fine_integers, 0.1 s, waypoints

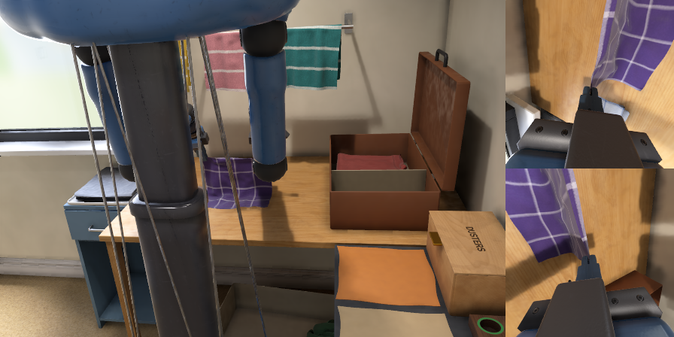R 536 -112 924, 42 7 -90, 91 1 42, 2. L 534 124 924, 41 -7 -91, -91 -1 -41, 2. Base. Camera -981 -388 1516, 90 19 -38, 17 -98 -8
53612,-11218,92374,19797,20323,5163,190,53399,12358,92392,-20089,20138,-5068,203,0,0,0

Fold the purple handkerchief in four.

56756,-11306,89812,19795,20282,5169,60,56566,12410,89754,-20093,20115,-5061,24,-5,-17,-7
